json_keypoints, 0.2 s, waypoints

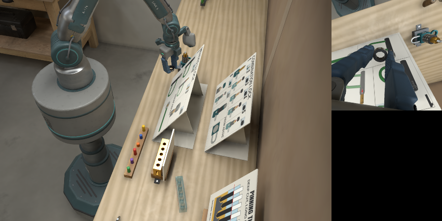R 455 -178 172, 8 1 -100, 99 10 8, 32. Base. Camera -266 -1049 1200, 39 51 -77, 78 -62 -1
{"arm": {"points": [444.9, -178.9, 291.5, 429.2, -180.3, 169.7, 480.9, -175.3, 174.1]}, "base": [0.0, 0.0, 0.000]}

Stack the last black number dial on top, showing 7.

{"arm": {"points": [539.7, -131.1, 290.7, 530.8, -129.2, 169.3, 571.5, -133.1, 173.2]}, "base": [-0.1, -1.1, 0.000]}
